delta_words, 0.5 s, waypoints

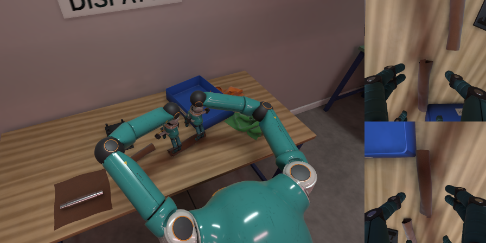R 63 863 760, -6 99 8, 60 10 -80, 80, tips 0 -49 145, 12 48 147, -12 48 147. L -51 860 677, -6 100 8, -60 -10 79, 80, tips 0 49 145, 12 -48 147, -12 -48 146. Base. Camera 977, 1 72 69, 100 -1 0

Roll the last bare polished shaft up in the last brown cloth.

R left 1 tipaway 0 open 1i500500500m500501500 L left 1 down 1 close 1t500500500i500501500m500500500 B500552501
